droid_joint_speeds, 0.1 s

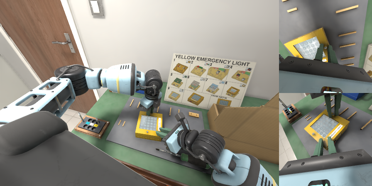R joints 54 22 -60 116 -135 62 4, 406 72 954, 28 72 -64, 94 -35 0, 16. L joints 97 35 -89 96 -98 87 136, 489 161 952, 0 1 -100, 96 -28 0, 15. Torso joints 485. Base. Camera 130 39 1415, 67 35 -66, 46 -89 0

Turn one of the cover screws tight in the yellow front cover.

[-0.04, 0.01, -0.02, -0.04, 0.01, -0.05, -0.03, 0.86, 0.12, -0.03, -0.26, -0.07, 0.11, -0.17, -1.94, 0.92, 0.011, 0.000, 0.000, 0.00]
